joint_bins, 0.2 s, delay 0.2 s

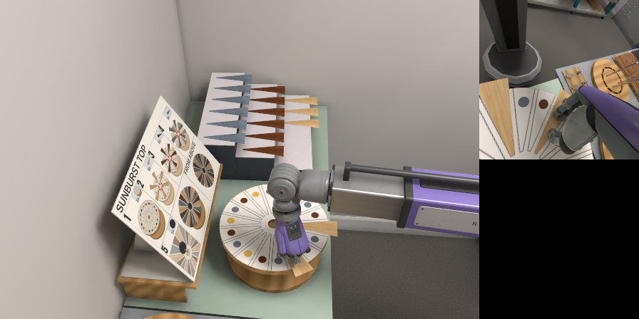R joints 6 89 125 10 -96 -125, 630 -53 152, 21 -37 -91, -45 78 -42, 21, tips 15 29 122, 23 65 123, 6 66 123, -9 31 78, -19 32 70. Torso joints 691. Base. Camera 633 624 1109, 12 -71 -69, -99 -13 -4

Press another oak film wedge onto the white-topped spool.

128 126 128 128 130 128 62 128 128 128 128 127 128 128 128 128 128 128 128 128 128 128 128 128 128 128
